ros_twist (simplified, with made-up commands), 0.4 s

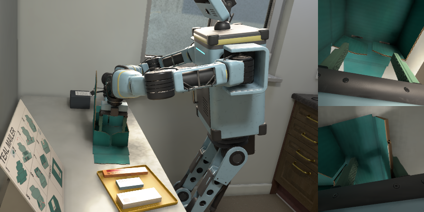R 507 -195 18, -2 14 -99, 10 -99 -14, 58. L 478 96 84, 0 0 -100, -100 -8 0, 89. Base. Camera 479 1392 636, -14 -94 -31, -99 10 13

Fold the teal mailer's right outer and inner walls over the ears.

right_twist: {linear: {x: -0.003, y: 0.026, z: 0.005}, angular: {x: 0.00, y: 0.00, z: 0.00}}
right_gripper: {position: 0.058}
left_twist: {linear: {x: 0.000, y: 0.000, z: 0.000}, angular: {x: 0.00, y: 0.00, z: 0.00}}
left_gripper: {position: 0.090}
cmd_vel: {linear: {x: 0.000, y: 0.000}, angular: {z: 0.000}}
